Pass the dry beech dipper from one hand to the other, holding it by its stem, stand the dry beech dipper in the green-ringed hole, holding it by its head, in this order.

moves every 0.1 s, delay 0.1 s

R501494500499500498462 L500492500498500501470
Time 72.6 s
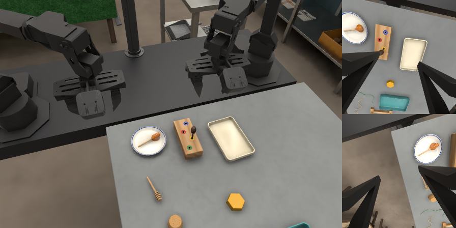C550 R453617348499600501595501530066 L526618366501600502596499529066

R506498494499499498500 L499493497498503503500
R516506486498498498500 L498493493498507505500
R527515475498496498500 L497492488498512507500
R536522466497495497500 L497489484497516509500
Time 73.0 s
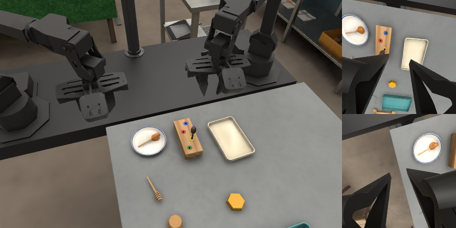C550 R455619346499600500595501532028 L526618365499600502597500524036

R540525460496494497500 L497487482497519511500
R543527458496494496500 L496485481496520512500
R543528459496494496500 L496485480495520512500
R541529461496494496500 L497485480495520512500
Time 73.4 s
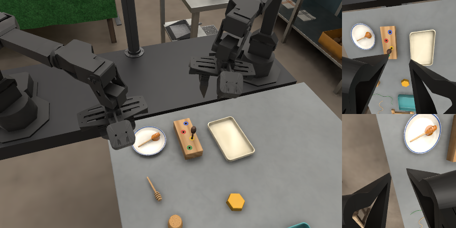C550 R467630334500600498592501539028 L525616360489599502599511502036

R540530462496493497500 L497484481494520512500
R538532463496493497500 L497484481493520512500
R532534469496494497500 L497485482493518511500
R522535478496495497500 L497486484494515510500
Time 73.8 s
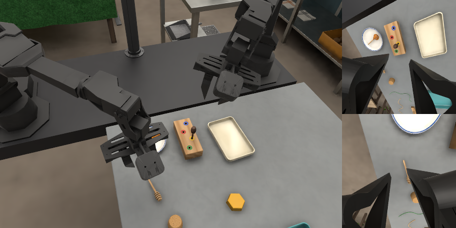C550 R479642323501600495589501546028 L525614355478598501595521477036

R513529487497496498500 L498487487495511508500
R507521494 L498488490495508507500
R503513497 L498489493496505505500
R501505499499499499500
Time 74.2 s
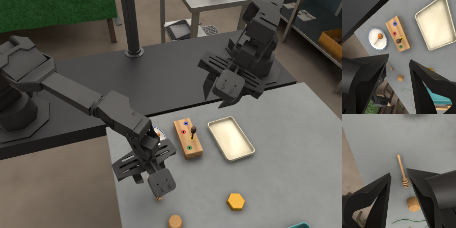C550 R483653319503600493587501550028 L524612352471596501589527464036

hold
R501497499
hold
R504500499498499498500
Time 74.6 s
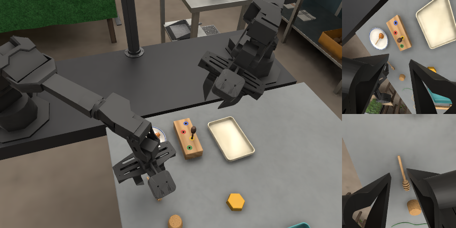C550 R483654319502600493587501550028 L524612351470596501589528463036

R506506500496499497500
R507511501496499496500
R507511502
R506508502
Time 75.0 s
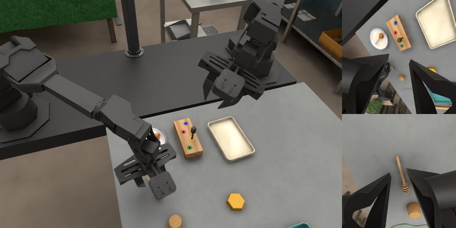C550 R484658319504599491586501550028 L524612351470596501589528463036

R505506500498500498500
R503503500
R503500500
hold
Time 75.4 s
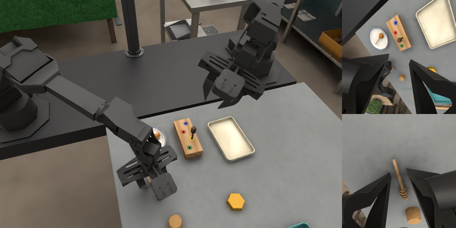C550 R485661320506599489586501550028 L524612351470596501589528463036

hold
R502497500499500499472
hold
hold
R503497501
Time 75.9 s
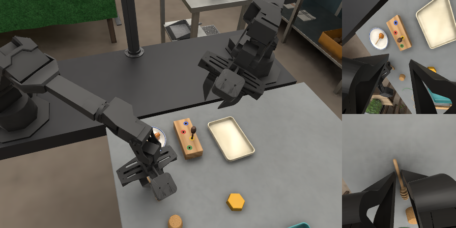C550 R485661319505599489586501550004 L524612351470596501589528463036

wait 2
R504477501500496496500 L499491496497504503500
R505458502499493492500 L498490494495507505500
R506441501499488488500 L498489492494511507500
R507428500497485483500 L497488490492512508500
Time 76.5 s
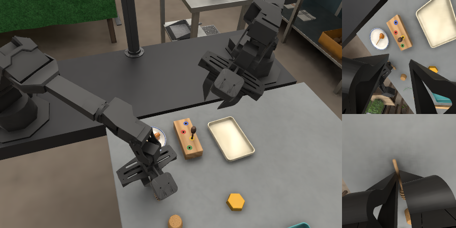C550 R485660320506599490585500553003 L524612351469595501587529459036

R506431499497483482500 L497487489492514509500
R506440501496483482500 L496486488491514509500
R506448504496483482500 L496486487491515509500
R506453508495483482500 L496486487490514509500
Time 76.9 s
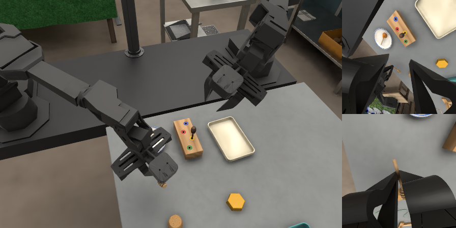C550 R487645321522597492572490569003 L523610348462593501576532444036

R506456508495483482500 L496486487490514509500
R506458507494484482500 L496486487490514509500
R507461507493485482500 L496486487490514509500
R507463508493485482500 L495487488489514509500
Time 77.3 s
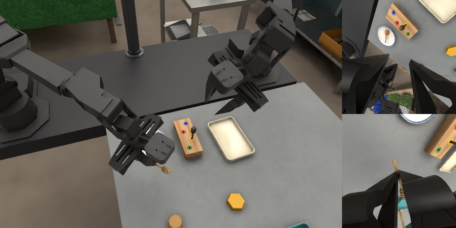C550 R489637324538592495553482583003 L522609345455589500562532429036

R507465511492485482500 L494488488489514509500
R507467512491485481500 L492489489488514509500
R507469513491485481500 L490490490488513509500
R508472514490486481500 L488492491488513509500
